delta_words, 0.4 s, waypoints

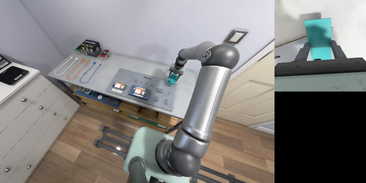R 318 639 544, -4 99 -11, 83 -3 -56, 58. Base. Camera 708, 0 85 53, 100 0 0

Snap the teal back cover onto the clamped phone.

R left 69 up 3 near 28 tipaway 1 ccw 24 close 10 B500500500
